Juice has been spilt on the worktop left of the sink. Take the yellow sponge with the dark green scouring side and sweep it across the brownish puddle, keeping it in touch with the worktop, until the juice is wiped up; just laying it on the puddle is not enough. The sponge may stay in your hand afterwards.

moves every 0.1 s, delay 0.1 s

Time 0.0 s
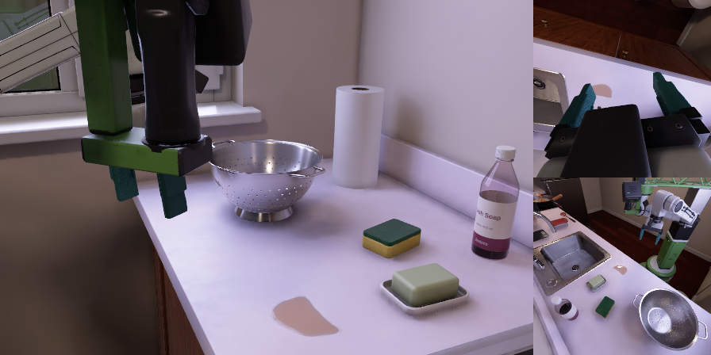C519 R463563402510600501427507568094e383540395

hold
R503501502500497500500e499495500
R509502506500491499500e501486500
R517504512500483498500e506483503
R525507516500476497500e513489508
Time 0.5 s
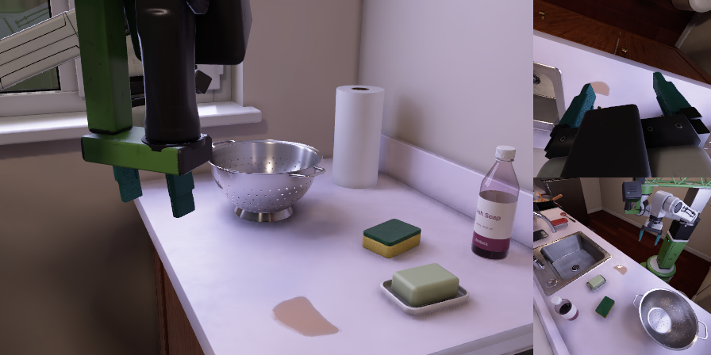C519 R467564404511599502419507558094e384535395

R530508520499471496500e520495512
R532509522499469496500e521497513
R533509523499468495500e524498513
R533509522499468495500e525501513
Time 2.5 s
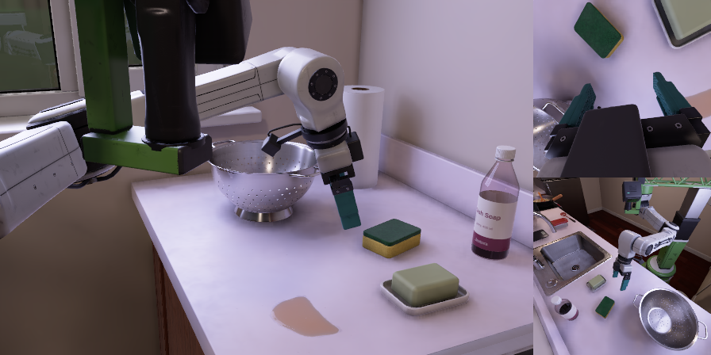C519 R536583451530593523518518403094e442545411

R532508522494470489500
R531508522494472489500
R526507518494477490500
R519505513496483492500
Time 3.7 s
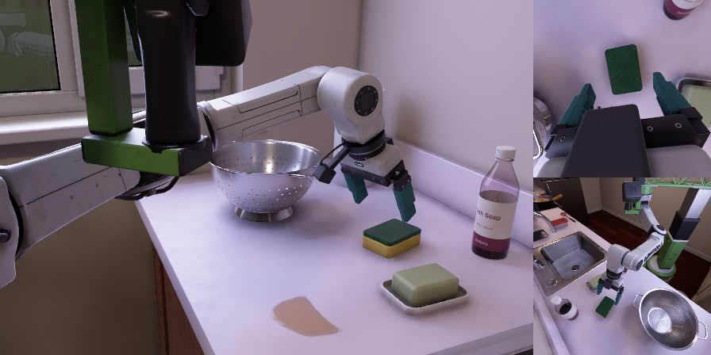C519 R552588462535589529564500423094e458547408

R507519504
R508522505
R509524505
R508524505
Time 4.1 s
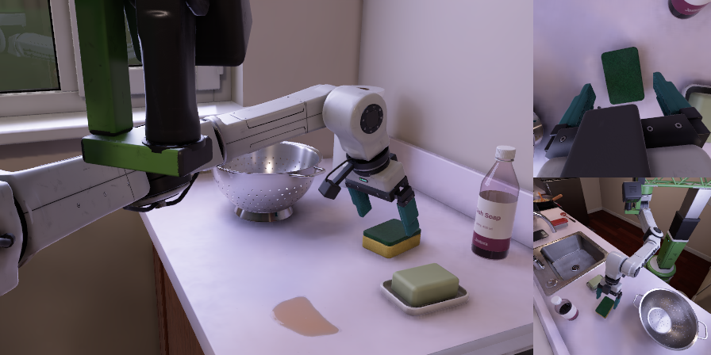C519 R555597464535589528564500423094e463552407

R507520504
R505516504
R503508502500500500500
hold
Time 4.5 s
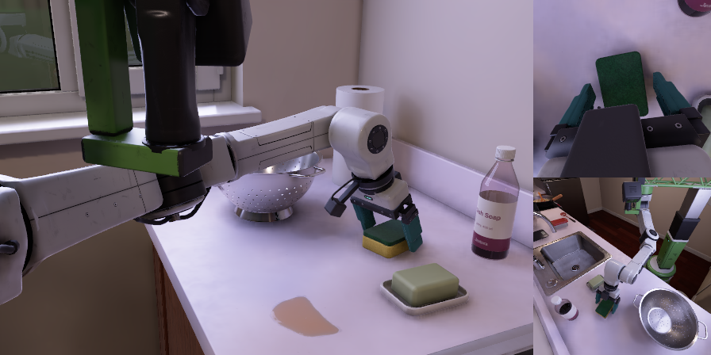C519 R558604465535589528564500423094e467554405

R500500500
hold
hold
R500499500500500500460
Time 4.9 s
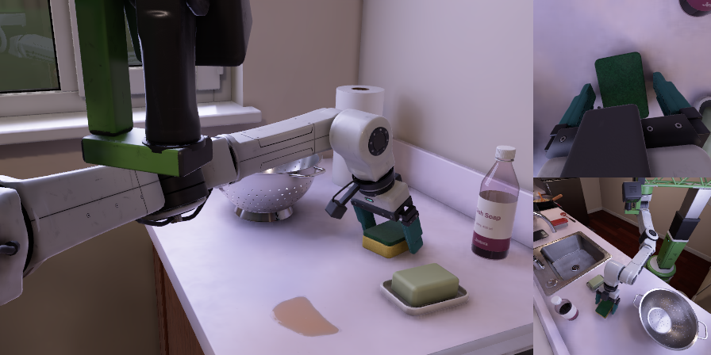C519 R558604465535589528564500423094e467554405

R500499500500500500460
R500499500500500500460
hold
hold
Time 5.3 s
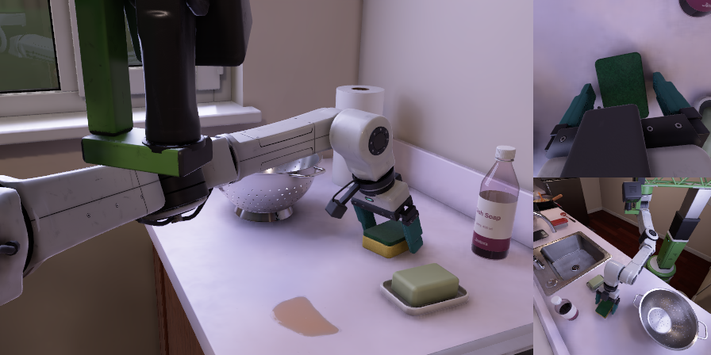C519 R558604465535589528564500423084e467554405

R500500499500500500462
hold
R499500500
hold
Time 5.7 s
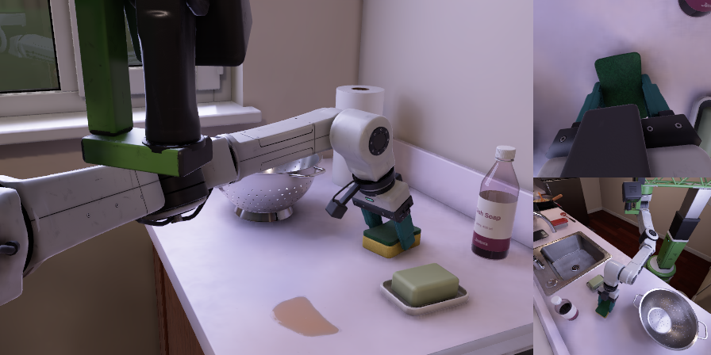C519 R558604465535589528564500423050e467554405

hold
hold
hold
R500496500e500494501
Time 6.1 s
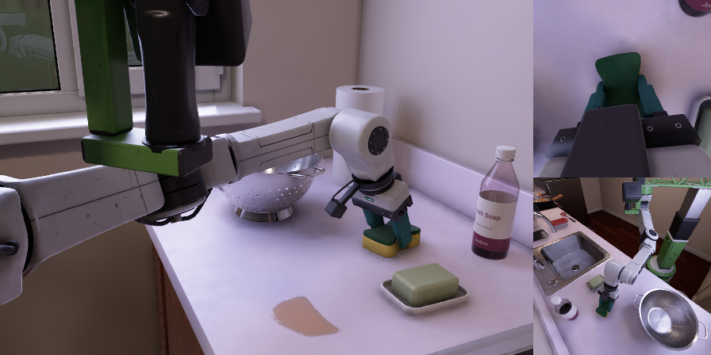C519 R557604465535589528564500423048e467554405

R499488499
R496482497
R490482493500501500500
R480488487500502500500
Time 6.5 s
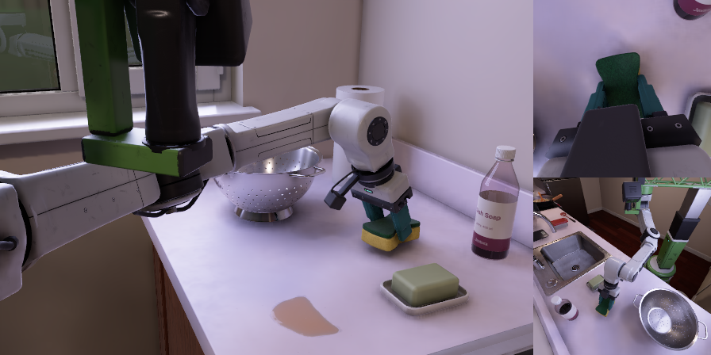C519 R556598464535589528563500423048e464551406

R471495480500503500500
R465500475500504500500
R462502473499505500500e449509505
R461501473499505500500
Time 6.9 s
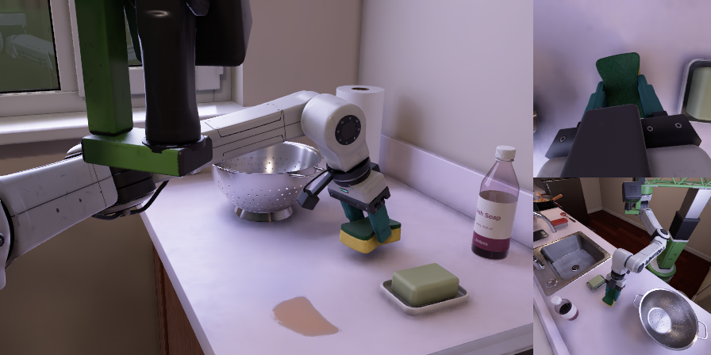C519 R540597453537589527559500419048e444555410

R460502472499504500500
R461502472499504500500
R461502473500505501500
R461502472500505501500e457507492
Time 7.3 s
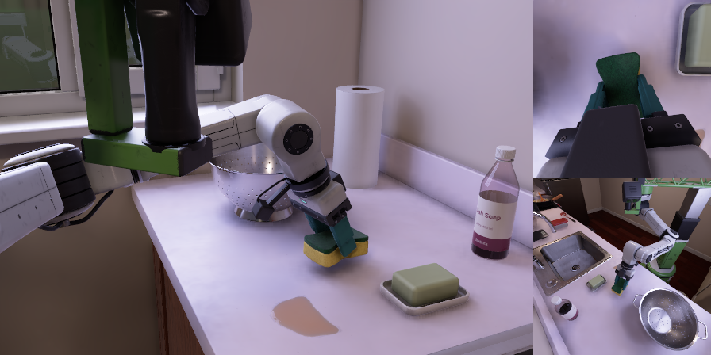C519 R526598443538589525554500416048e424559408

R461502472499505500500e457506490
R461502473499504500500e458506488
R462502474499504500500
R468501477499504500500
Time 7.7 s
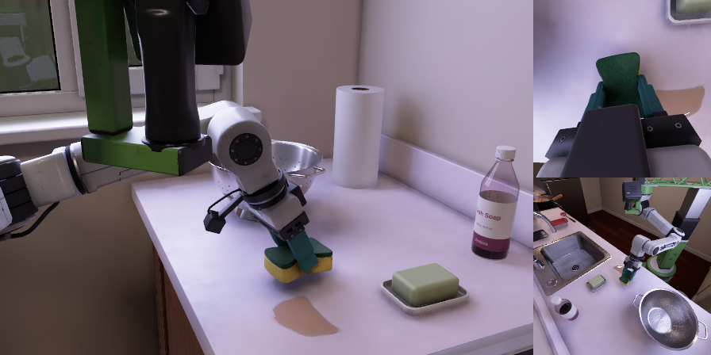C519 R509599432539589522549500413048e407562403

R476501483
R486501489500502501500
R493500495
R498500499
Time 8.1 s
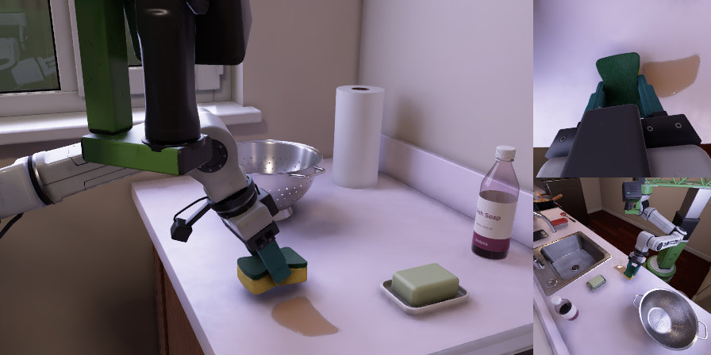C519 R502599427540589521546500411048e400564400

hold
hold
R501507498
R503514495
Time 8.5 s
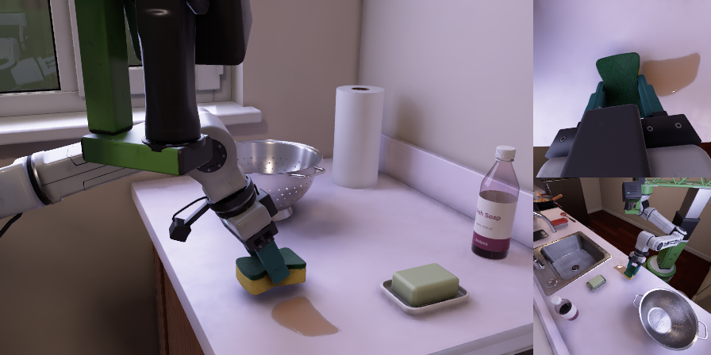C519 R502600427539590521546500411048e400565400

R506515489
R509510483e504504501
R511505478e507501503
R513503474e510501504
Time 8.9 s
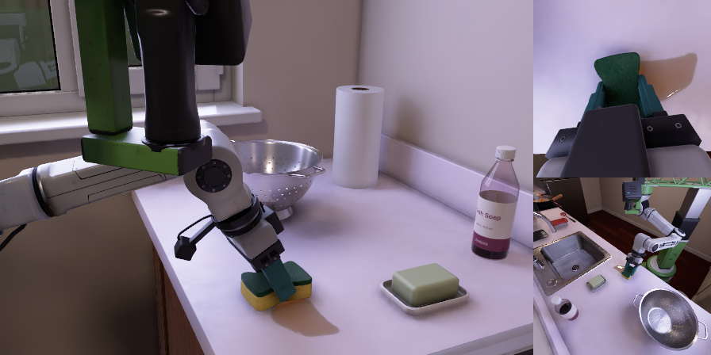C519 R506604420540589521547500411048e402567400

R515502471e513502505
R516501470e515503505
R516501471e516501506
R515501471
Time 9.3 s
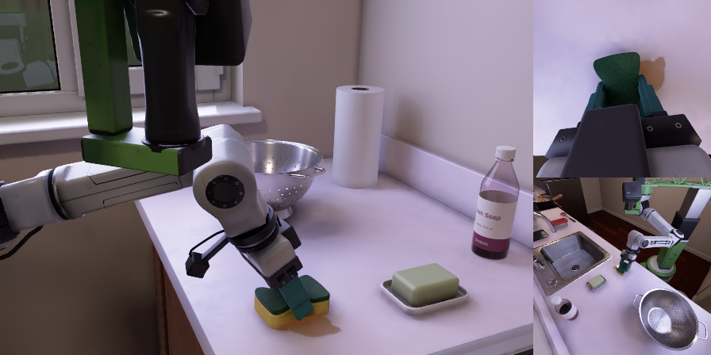C519 R512605409540589521546501411048e407567402

R515501471
R515501471
R515501471
R514500473
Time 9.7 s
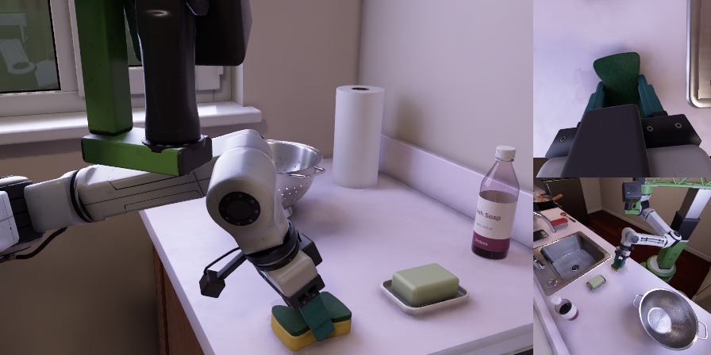C519 R518605398539589521546501411048e416568404

R511494479
R507485487
R504471494e511482507
R502462497e509475508
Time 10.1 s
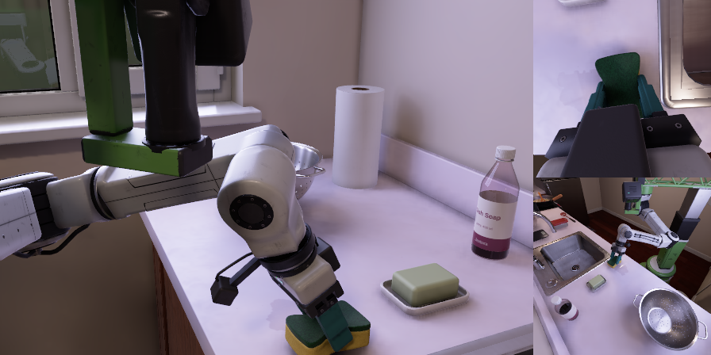C519 R521596391539589521546500411048e422565407

R501464498e508476507
R501473498e505483505
R500485499
hold
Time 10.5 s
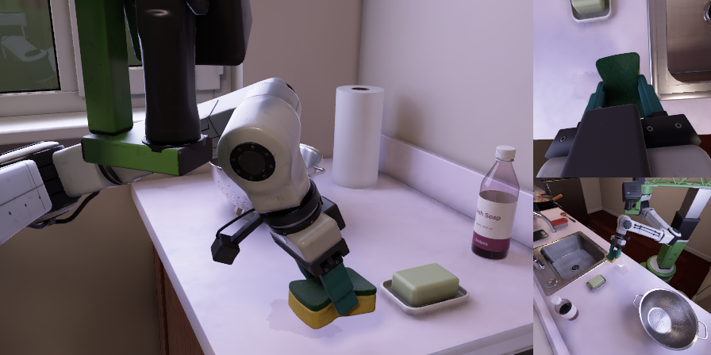C519 R521587391539589521546500411048e425557409

hold
hold
hold
hold
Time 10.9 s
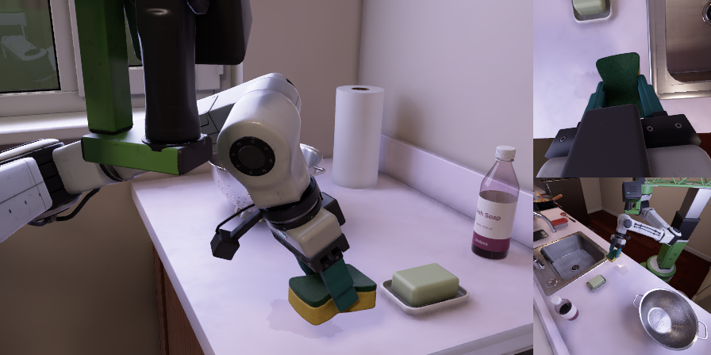C519 R521587391539590521546500411048e425557409

hold
hold
hold
hold
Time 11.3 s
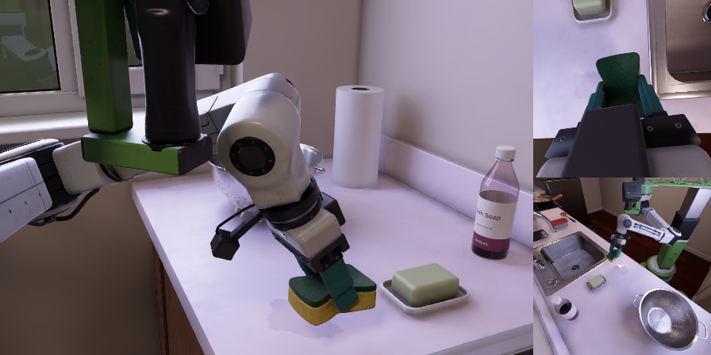C519 R521587391539590521546500411048e425557409

hold
hold
hold
hold
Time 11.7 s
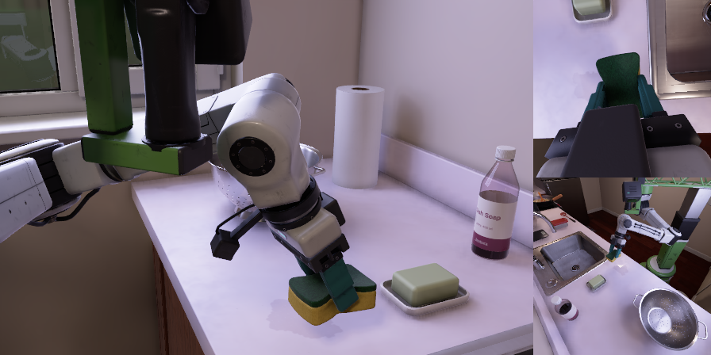C519 R521587391539590521546500411048e425557409

hold
hold
hold
hold
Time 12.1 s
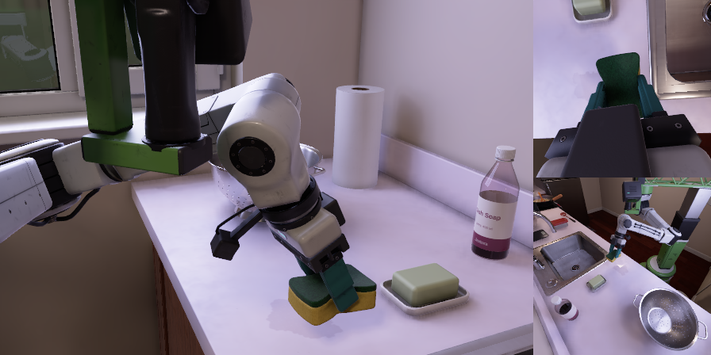C519 R521587391539590521546500411048e425557409

done
